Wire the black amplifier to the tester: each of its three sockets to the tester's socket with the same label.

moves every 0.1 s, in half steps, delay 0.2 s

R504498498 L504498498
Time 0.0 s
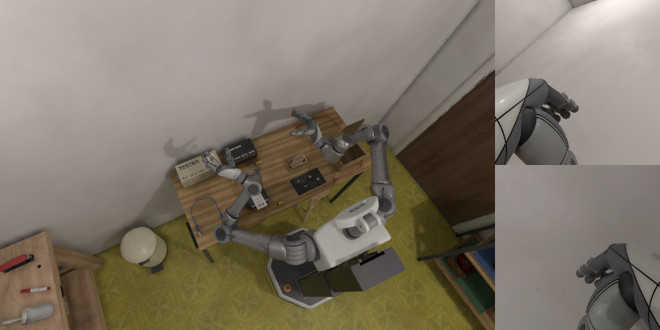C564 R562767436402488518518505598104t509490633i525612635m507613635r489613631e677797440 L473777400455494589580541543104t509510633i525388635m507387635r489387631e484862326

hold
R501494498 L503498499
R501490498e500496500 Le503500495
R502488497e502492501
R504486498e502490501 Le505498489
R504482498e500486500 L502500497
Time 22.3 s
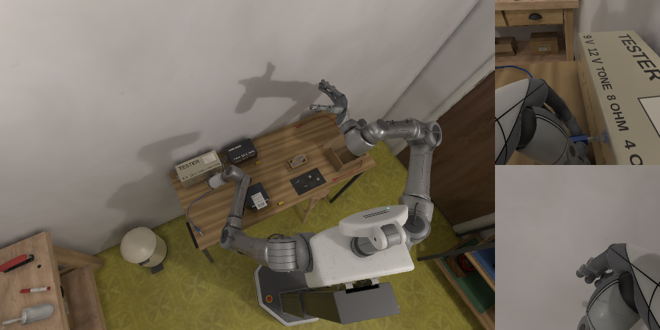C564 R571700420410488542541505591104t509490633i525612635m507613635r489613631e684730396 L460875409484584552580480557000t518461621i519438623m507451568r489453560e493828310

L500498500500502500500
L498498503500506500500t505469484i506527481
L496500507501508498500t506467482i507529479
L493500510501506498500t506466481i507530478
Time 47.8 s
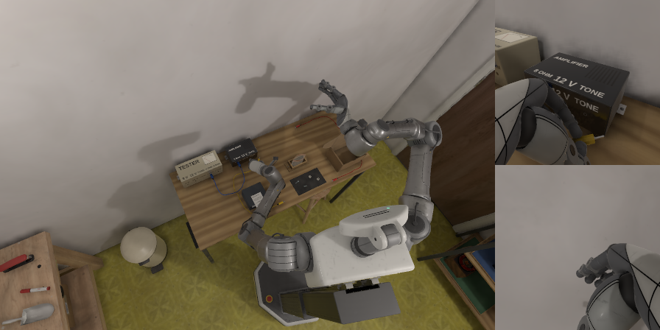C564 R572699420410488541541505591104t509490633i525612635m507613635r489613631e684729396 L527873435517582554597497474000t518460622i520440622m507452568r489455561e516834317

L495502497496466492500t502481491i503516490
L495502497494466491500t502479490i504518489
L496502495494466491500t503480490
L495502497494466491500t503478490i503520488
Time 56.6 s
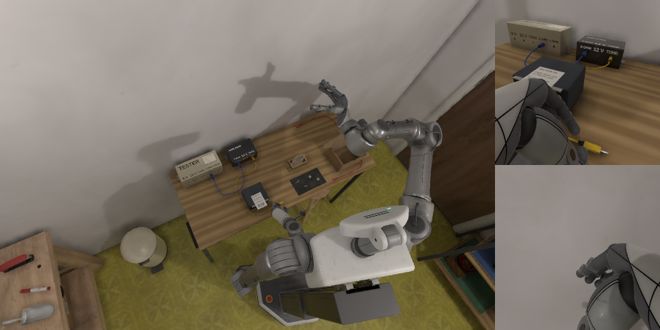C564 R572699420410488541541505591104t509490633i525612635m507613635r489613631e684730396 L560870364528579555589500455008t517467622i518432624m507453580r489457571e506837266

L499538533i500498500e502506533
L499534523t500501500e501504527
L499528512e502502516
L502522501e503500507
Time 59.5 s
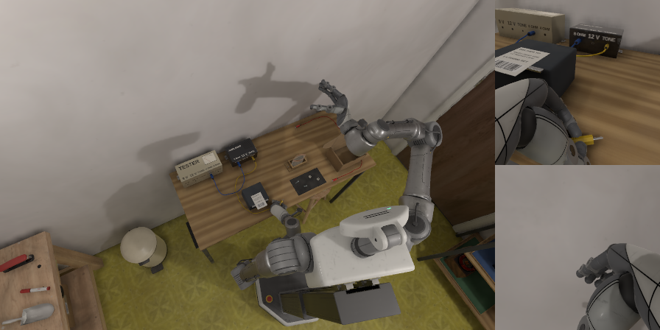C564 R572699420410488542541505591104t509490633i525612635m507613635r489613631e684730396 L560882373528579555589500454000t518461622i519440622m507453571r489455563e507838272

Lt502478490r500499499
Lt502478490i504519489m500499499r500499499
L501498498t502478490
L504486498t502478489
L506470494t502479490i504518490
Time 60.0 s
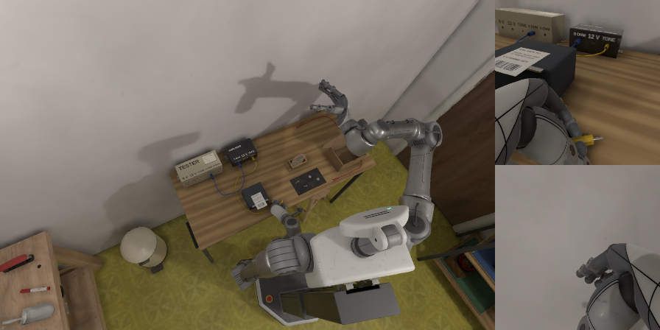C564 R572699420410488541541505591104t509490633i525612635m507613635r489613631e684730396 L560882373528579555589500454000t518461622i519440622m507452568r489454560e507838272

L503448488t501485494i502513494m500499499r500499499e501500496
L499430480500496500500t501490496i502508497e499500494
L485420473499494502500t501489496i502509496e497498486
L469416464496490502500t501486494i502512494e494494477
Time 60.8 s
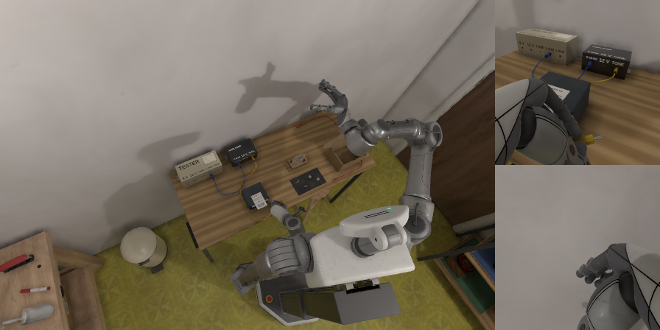C564 R572699420410488541541505591104t509490633i525612635m507613635r489613631e684730396 L554859365524580555592499460000t518460622i519440623m507451567r489453559e506836266

L404476460499478502500t502478490e461472454
L400486462498476503500t502478490e461468454
L400492466496476502500t502478489e460464459
L398494472497476501500t502479489e460464463
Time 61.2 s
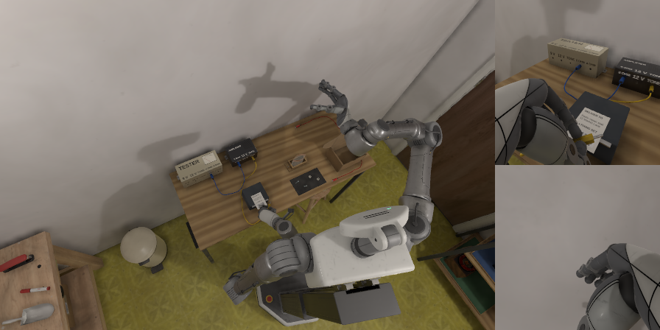C564 R572699420410488541541505591104t509490633i525612635m507613635r489613631e684730396 L536850356516582555596499473000t518460622i520440623m507451567r489454560e498831257

L395498487498474499500t502479489e461468476
L392502502497474498500t502479489e467476492
L396508519498474496500t502479490e472484510
L400512534499474494500t502479490e478496526
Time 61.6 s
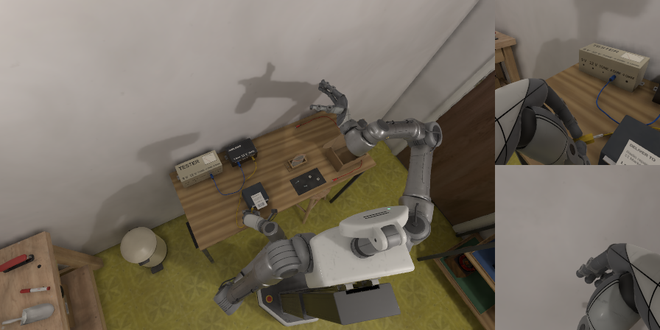C564 R572699419410488541541505591104t509490633i525612635m507613635r489613631e684730396 L513849351507583556599498490000t518460622i520440623m507451567r489454560e489824248

L406514550500474493500t502479490e483504544
L412518559500476493500t502479490i504520487e488510557
L419520566500476493500t502479490e491514567
L423520571499476490500t502479490e493516575
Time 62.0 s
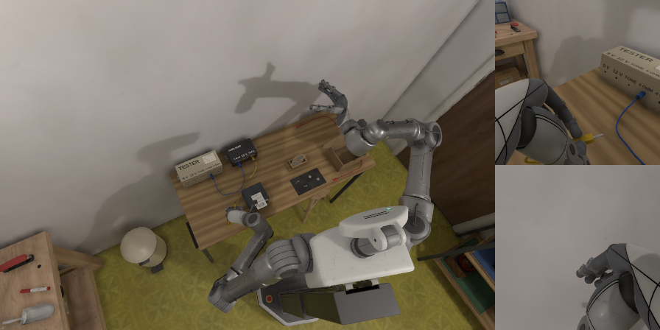C564 R571699420410488542541505591104t509490633i525612635m507613635r489613631e684730396 L492852358502583555599492508000t518460622i520440623m507451567r489454560e484821252

L424520574499478490500t502479490e495514579
L425520575501478491500t502479490e496512582
L425520575501478491500t502479490e496508584
L426522573501478491500t502479490e498506585
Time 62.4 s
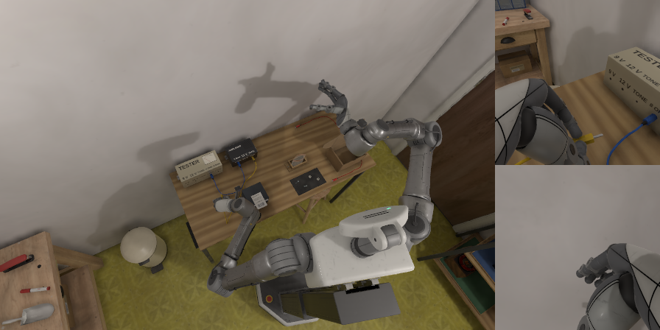C564 R571699420410488542541505591104t509490633i525612635m507613635r489613631e684730396 L475857372499584555596485524000t518460622i519440623m507451567r489454560e482824266

L431526570501480491500t502479490e500502582
L440532564503482492500t502479490e502500576
L457540550502488494500t502479490
L472548534501494498500t502479490
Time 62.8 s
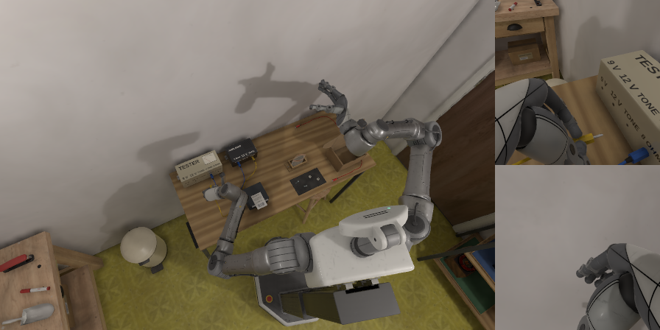C564 R571700420410488542541505591104t509490633i525612635m507613635r489613631e684730396 L459862388497583555590478538000t518460622i519440623m507451567r489454560e482825283

L485544522t502479490
L492534512502498501500t502479490
L498518506t502479490
L502506501t502480491i504519488
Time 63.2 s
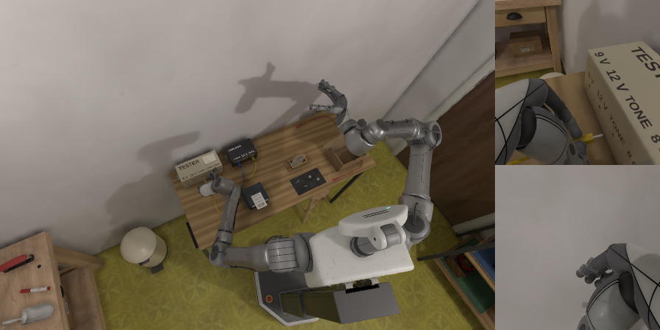C564 R571700420410488542541505591104t509490633i525612635m507613635r489613631e684729396 L452872397496583555587476543000t518460622i519440623m507451567r489454560e483826292

Lt502486494i503514492r500499499
Lt501491496i502509495
Lt501491496
Lt501491496
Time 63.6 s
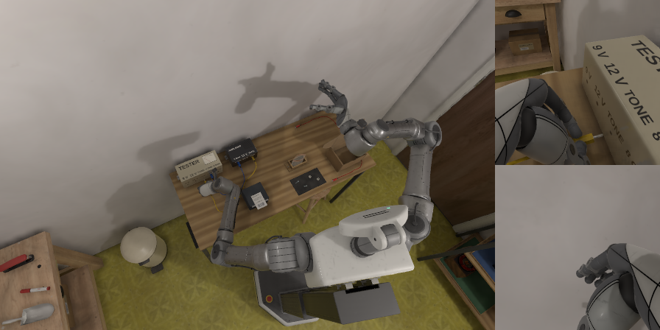C564 R571699420410488542541505591104t509490633i525612635m507613635r489613631e684729396 L451875398496583556587475543000t518460622i519440623m507451567r489453560e484826293

Lt501490496r500501501
L504498498
hold
hold
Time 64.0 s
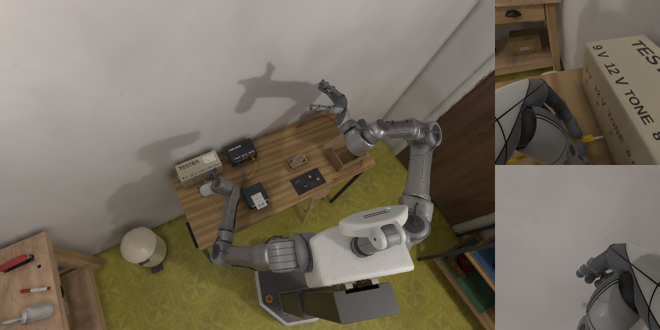C564 R571699420410488542541505591104t509490633i525612635m507613635r489613631e684729396 L451875398496583556587475543000t518461622i520440623m507451567r489453559e484826293

hold
L500496500498498499500
L501496503495494497500
L499494504491492496500
L500494507487490494500
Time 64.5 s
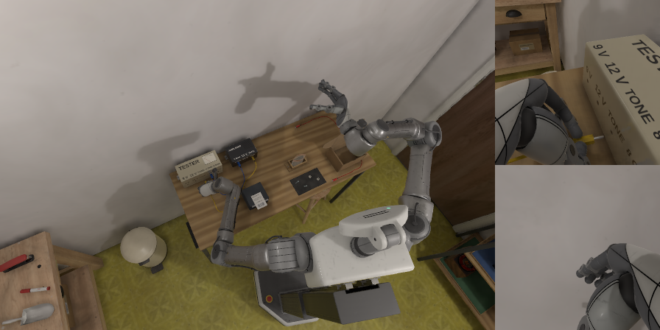C564 R571699420410488542541505591104t509490633i525612635m507613635r489613631e684729396 L451875398496583555586475544000t518461622i520440623m507451567r489454560e484826293

L499494509487490494500
L496494509491492496500e497490537
L496496507
L497496508
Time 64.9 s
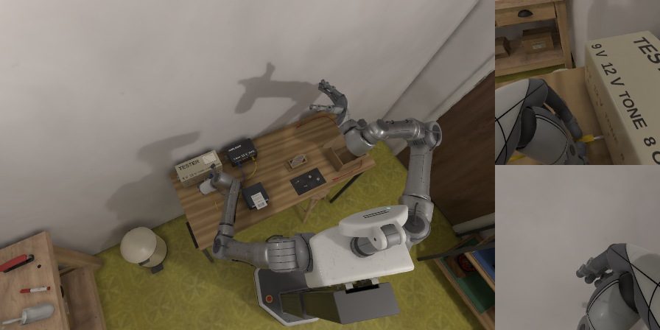C564 R571699420410488542541505591104t509490633i525612635m507613635r489613631e684729396 L451874399496588548582476552000t518461622i520440623m507451567r489454560e485825301

L497498508
L496496509
L497496508500500500500
Lt502488495i502511494m500501501
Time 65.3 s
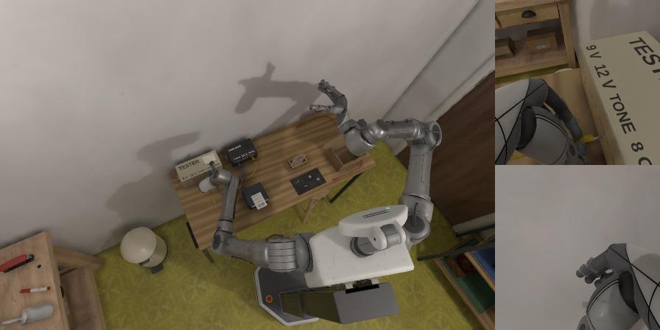C564 R571699420410488541541505591104t509490633i525612635m507613635r489613631e684729396 L450874401496589546581476554000t518461622i520440623m507451567r489454560e485824304

Lt502485495i502513493
Lt502483493i502515491
Lt503481492i502517490
Lt503479490i503519488
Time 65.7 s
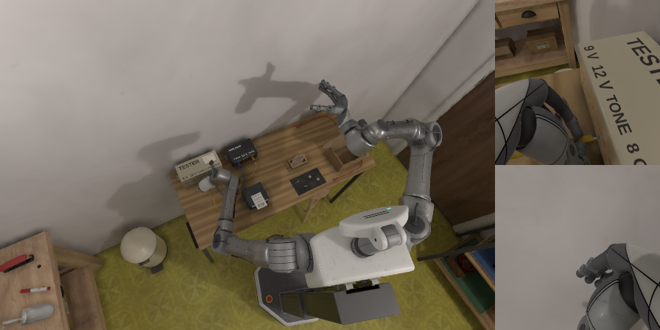C564 R572699419410488541541505591104t509490633i525612635m507613635r489613631e684730396 L449874402496589546581476554000t518460622i521441623m507452568r489454560e485824305

Lt503478490
Lt503478490
Lt503478490
Lt504474487i505523484
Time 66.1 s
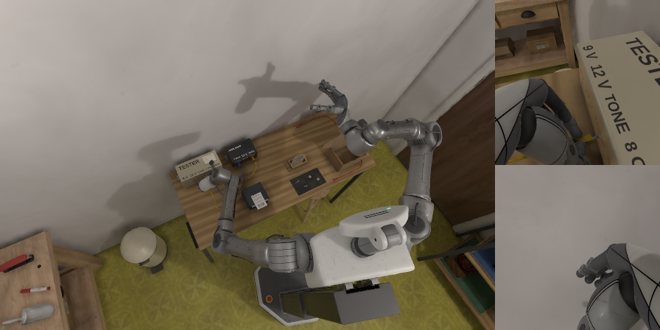C564 R572699420410488542541505591104t509490633i525612635m507613635r489613631e684730396 L450874402496589546581476553000t518460622i519441622m507452568r489454560e485824305

L496498502500504500500t505467482i507528478
L494498506500508500500t505466481i507529477
L491498506500510500500t505466480i507530476
L491498506500510500500t505466480
L492498509t505466480
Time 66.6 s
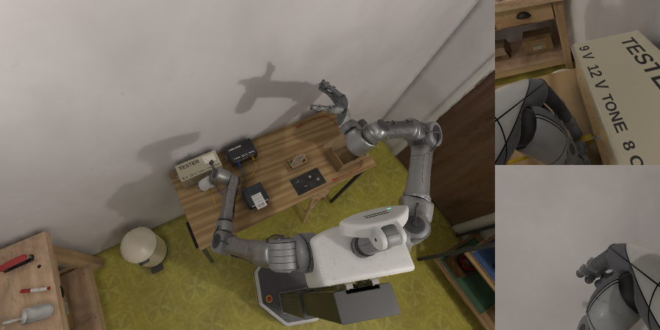C564 R572699419410488541541505591104t509490633i525612635m507613635r489613631e684730396 L449874403498589546583476550000t518460622i519440623m507452568r489454560e484824305

L491498513502502501500t505466481
L489498517t505466481
L488498518t504466480i507530477
L492498512t505466480
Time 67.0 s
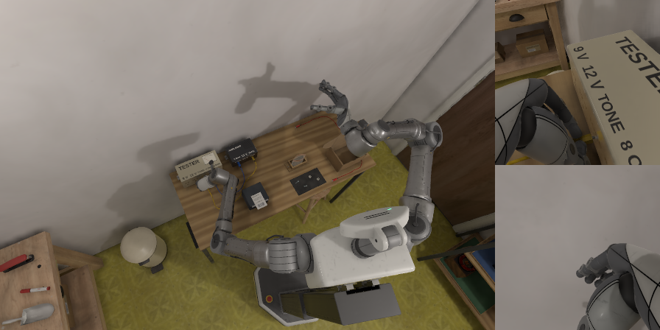C564 R572699419410488541541505591104t509490633i525612635m507613635r489613631e684730396 L449874403499589546585476547000t518460622i519441622m507452568r489454560e483823305

L496496502t504466480
L498496496t504466480
L499496494t504466480
L499498494t504466480
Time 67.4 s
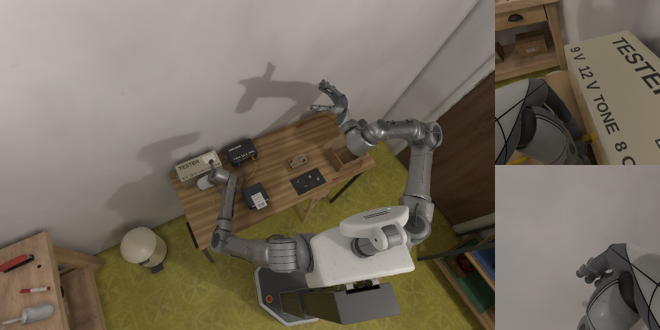C564 R572700420410488542541505591104t509490633i525612635m507613635r489613631e684730396 L448874404499589546585476547000t518460622i519440623m507452568r489454560e483823305

Lt504466480
Lt505466480
Lt505466480
L501498498t505466480
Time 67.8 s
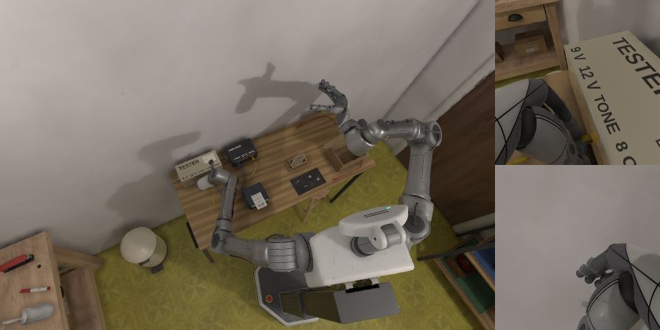C564 R572699420410488542541505591104t509490633i525612635m507613635r489613631e684729396 L448874404499588547585476547000t518460622i519441623m507452568r489454560e483823305

Lt505466480
Lt504466480
Lt504466479
L501498498t504466479
Lt504466479
Lt504466480
Lt504466480
Lt504467481i507529478
Lt502483493i503516491
Lt500501500i500501500
Li500499500
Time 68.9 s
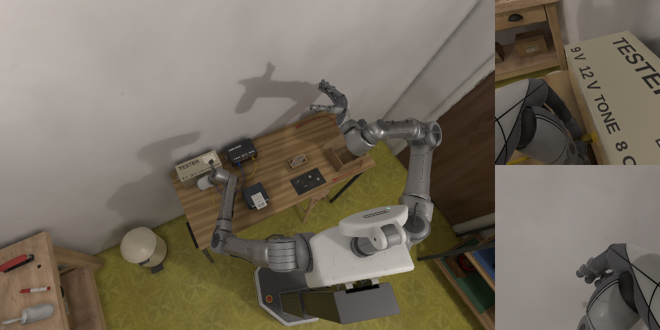C564 R571699420410488541541505591104t509490633i525612635m507613635r489613631e684729396 L448874404499588547585476547000t518459622i519440623m507452568r489454560e483823305

Lt500501500
Li500499500
Lt500501500i500498500
Lt499505500i499494500m500500501r500501501
Lt499506499i499493500m500501506r500502505
Li499495500m500502508r500503507
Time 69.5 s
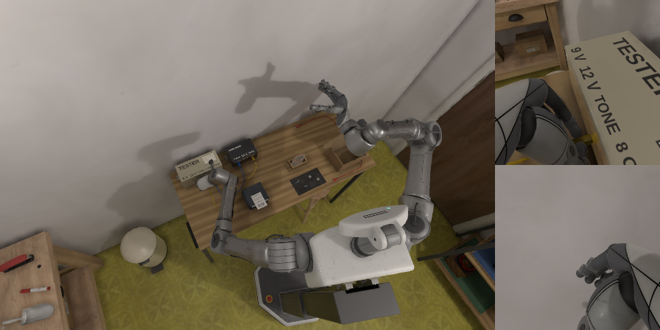C564 R571699420410488542541505591104t509490633i525612635m507613635r489613631e684730396 L448874404499589547585476547001t518462623i519438623m507452568r489454560e483823305

Lt500501500m500501508r500502507
L503486495m500500506r500501506
L503470488i500501501m500500502r500500504
L510452482500502500500m500500502
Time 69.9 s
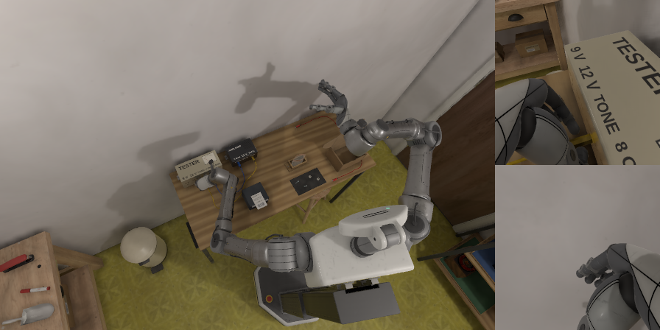C564 R571699420410488542541505591104t509490633i525612635m507613635r489613631e684729396 L448874404499589546585476547008t517467622i518432623m507454576r489457567e483823305

L518438481502506501500m500500502
L535436480506514506500e485496468
L555442479509526508500e485498454
L569450479512532511500e490502447
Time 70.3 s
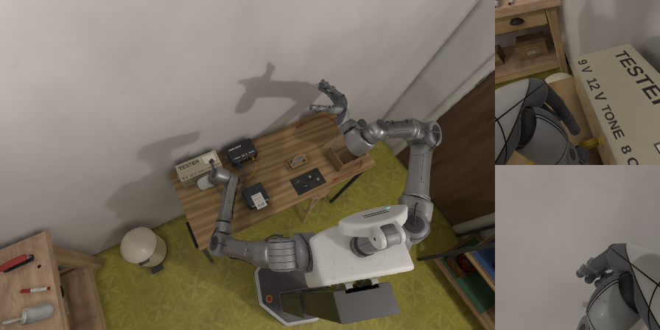C564 R571699420410488541541505591104t509490633i525612635m507613635r489613631e684729396 L450865401500588547586476545007t517467622i518432624m507454579r489457571e482823301

L571454480515534510500e491500446
L573456481515536510500e491498448
L573456481514536512500e491494453
L573456481514536512500e489492456
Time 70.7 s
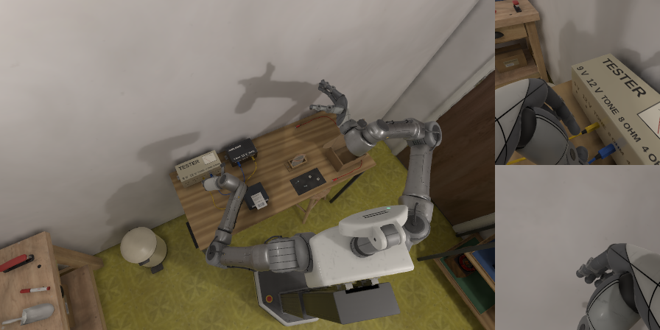C564 R571699420410488541541505591104t509490633i525612635m507613635r489613631e684730396 L463854397504584554595480524007t517467622i518432624m507454580r489457571e479823290

L572456483513536509500e488490461
L570456482513536509500e489490463
L571456480515534510500e487488465
L567458483515532510500
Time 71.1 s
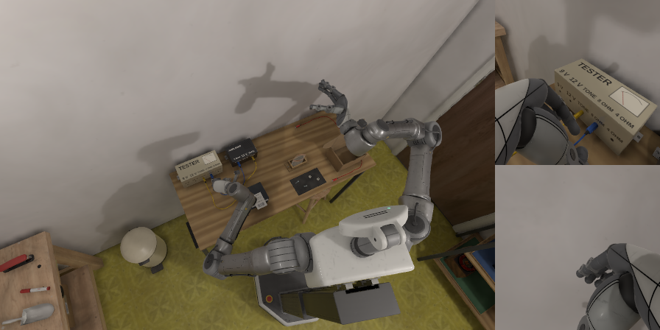C564 R571699420410488541541505591104t509490633i525612635m507613635r489613631e684730396 L478845394512579560599487497007t517467622i518432624m507454580r489457571e477821280

L562462484513530509500
L549470487510526507500
L536480490507518504500
L521486495503510502500
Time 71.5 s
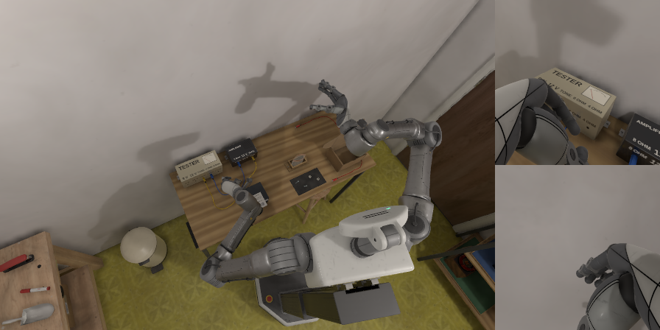C564 R571699420410488541541505591104t509490633i525612635m507613635r489613631e684730396 L493836391520575563596497473007t517467622i518432624m507454580r489457571e475819273

hold
hold
hold
hold
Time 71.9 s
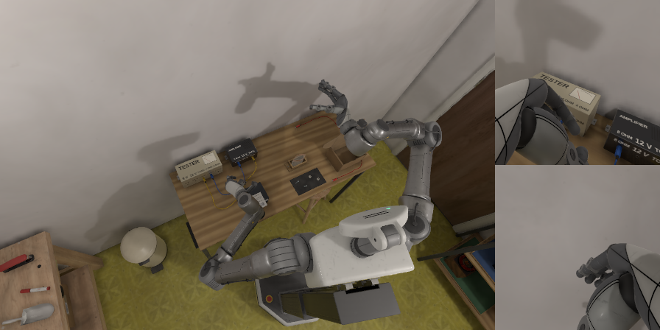C564 R571699420410488542541505591104t509490633i525612635m507613635r489613631e684730396 L498833390524573563594500465007t517467622i518432624m507454580r489457571e474818271

Ri498500500m499491500r500498500
Ri496500500m498468493r499474500
Ri493500500m499444471r499442481
Ri494500499m501449453r500437454
Rm502470455r501461446
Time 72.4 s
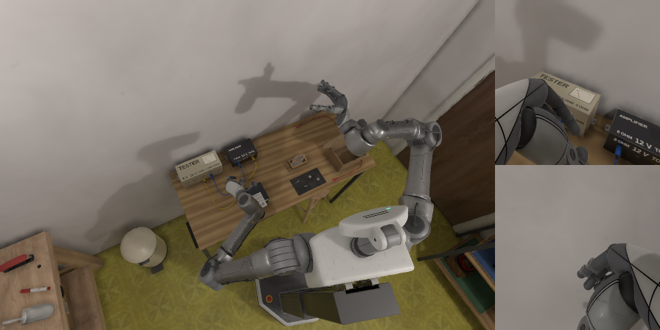C564 R571699420410488541541505591095t509490633i522612635m505590632r488596632e684730396 L498833390524573564594499465007t517467622i518432624m507454580r489457571e474818271

Ri498502499r502487464
Rm500497490
Rm500499497r501500493
Rt501504501i500499500
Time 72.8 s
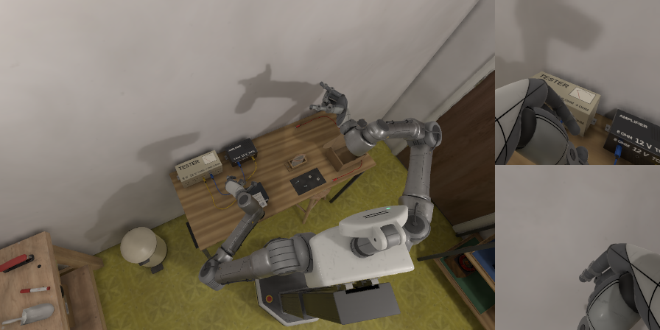C564 R571699420410488542541505591072t509490633i517609635m506548582r489543577e684730396 L498833390524573563594499465007t517467622i518432624m507454580r489457571e474818271

Rt501507501i500495501
Rt502510501i500493500
Rt502510500i500494499
Rt502509500
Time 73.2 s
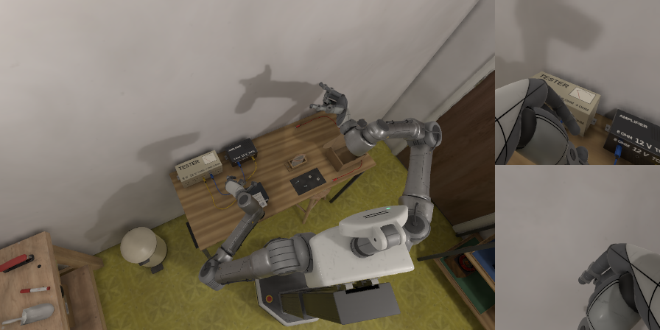C564 R571699420410488542541505591064t510495634i517603637m506547580r490543572e684730396 L498833390524573563594499465007t517467622i518432624m507454580r489457571e474818271

Rt502509497i500495499
Rt502510494i500493497
Rt503510491i500490493
Rt503510490i500490490
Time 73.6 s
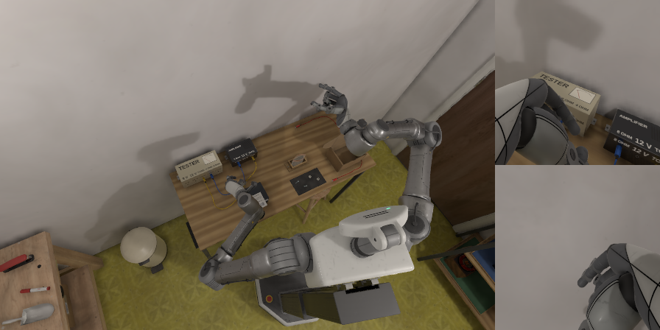C564 R571699420410488542541505591048t512508633i517596635m506547580r490543572e684730396 L498833390524573563594499465007t517467622i518432624m507454580r489457571e474818271

Rt502510494i500490491
Rt502509497i501491495
Ri501491498
Ri500497500
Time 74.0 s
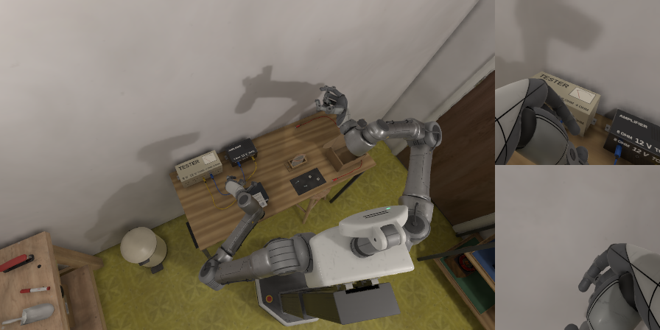C564 R571699420410488542541505591027t515521623i517582624m506547580r490543572e684730396 L498833390524573563594499465007t517467622i518432624m507454580r489457571e474818271

Rt500502500i500496500
Rt498495503i500496499
Rt500510497i503482494m500500497r500500497
Rt500502499i500499500m501500500r499500500
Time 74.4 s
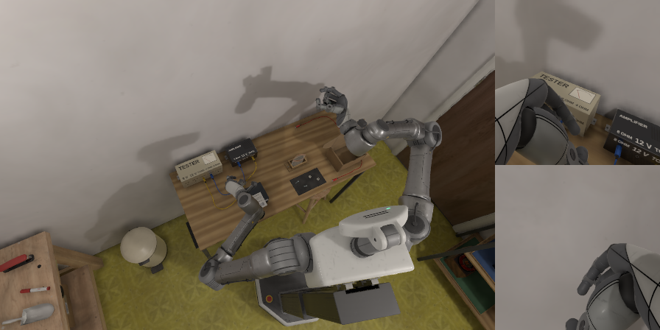C564 R571699420410488541541505591020t516526622i517576624m506547580r490543572e684730396 L498833390524573563594499465007t517467622i518432624m507454580r489457571e474818271

Rm500500501
Rr500500501
Rt500499501
Ri500501500
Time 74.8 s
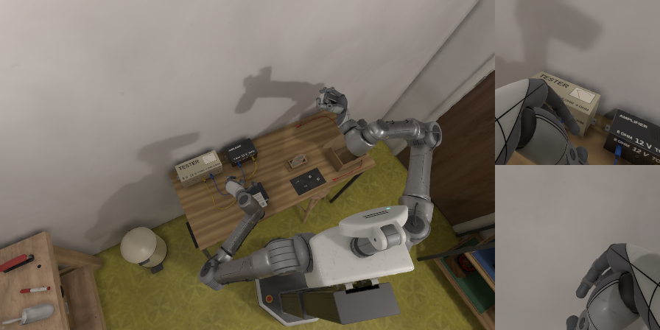C564 R571699420410488541541505591016t516528622i518572623m507547580r489543571e684730396 L498833390524573563594499465007t517467622i518432624m507454580r489457571e474818271

hold
hold
R505498496
R506496494
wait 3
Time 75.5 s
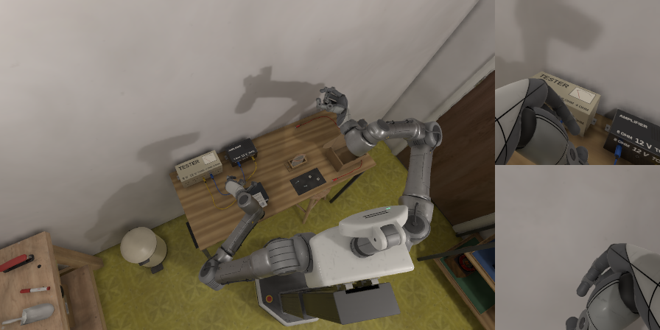C564 R572699419410488541541505591017t516527623i518574624m506547580r489543571e684730396 L498833390524573563594499465007t517467622i518432624m507454580r489457571e474818271

hold
R501504496497498501500
R499518494492494502500
R494536491482488505500
R490556486473482508500e512538501
R487572479463476511500e516546498
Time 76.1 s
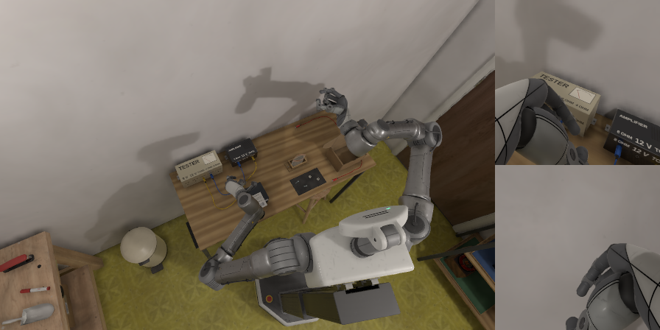C564 R571701419409489540539508592017t516527623i518574624m506547580r489543571e684731396 L498833390524573564594499465007t517467622i518432624m507454580r489457571e474818271

R487586469454470515500e526558493
R489594456442466521500e526572491
R492598444429464527500e529580486
R495592432418462532500e535588480
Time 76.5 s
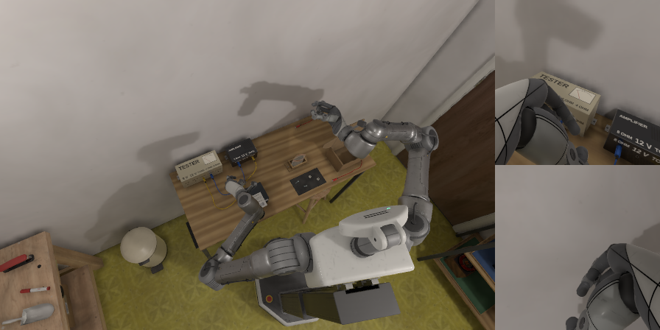C564 R568716414404490527522535591017t516527623i518574624m506547580r489543571e687740396 L498833390524573563594499465007t517467622i518432624m507454580r489457571e474818271

R502580422408464540500e538596472
R513562417398466547500e543602461
R525540420388470552500e545606451
R537520434377474557500e547606440
